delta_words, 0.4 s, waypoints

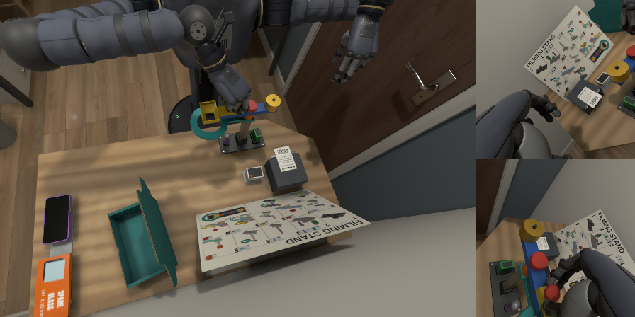R 48 519 368, -3 100 0, 86 2 -51, 18, tips 15 29 124, 24 62 125, 7 64 125, -9 40 58, -21 40 53. L 338 451 465, 0 100 0, 10 0 99, 56, tips 15 -11 124, 24 -82 126, 6 -82 125, -10 -40 66, -21 -39 60. Base. Camera 784, 11 92 36, 99 -12 0

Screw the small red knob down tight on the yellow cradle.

R right 1 up 1 tipnear 1 cw 48 close 14t502515496i499493498m499492497r500501499l500502498 L down 1 tipaway 0 open 1t500501500i500500500m500500500r500500499l499499499 B500500500
